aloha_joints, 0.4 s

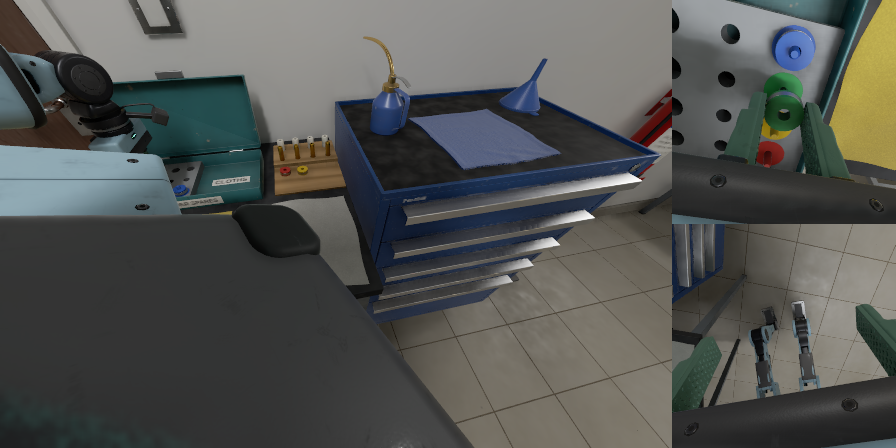R joints 155 20 -84 72 -63 115 -120, 499 -118 346, 1 0 -100, 0 -100 0, 110. L joints 96 146 -82 113 107 -77 -58, 76 652 67, 0 0 -100, -42 -91 0, 29. Torso joints 355. Base. Head 54 49. Camera 177 64 393, 38 54 -75, 81 -58 0
[1.683, 2.546, -1.431, 1.972, 1.860, -1.340, -1.011, 0.26, 2.700, 0.357, -1.460, 1.265, -1.105, 2.007, -2.097, 1.00, 0.355, 0.000, 0.000, 0.000, 0.950, 0.852]

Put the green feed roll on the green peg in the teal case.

[1.690, 2.538, -1.460, 1.976, 1.843, -1.317, -1.006, 0.23, 2.700, 0.357, -1.460, 1.265, -1.105, 2.007, -2.097, 1.00, 0.355, 0.000, 0.000, 0.000, 0.950, 0.851]
